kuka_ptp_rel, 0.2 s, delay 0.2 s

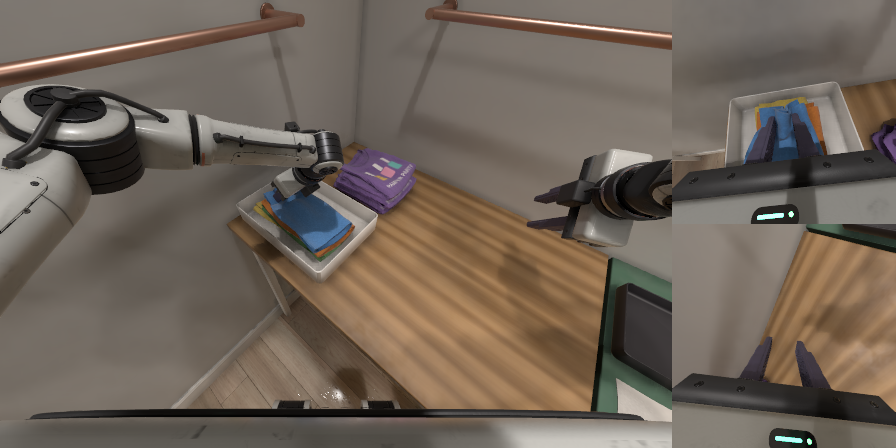R joints 122 86 -122 131 56 -75 -20, 463 -417 940, 57 -23 -79, -74 29 -61, 44. L joints 95 6 -115 72 66 -86 -62, 618 147 850, 42 49 -76, 75 -66 -2, 30. Torso joints 314. Base. Head 0 50. Camera 147 0 1279, 64 0 -77, 0 -100 0

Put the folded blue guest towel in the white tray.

L: PTP_REL {A1 0.05, A2 0.36, A3 0.16, A4 0.46, A5 -0.01, A6 0.20, A7 0.23}
L: GRIP(38.9)
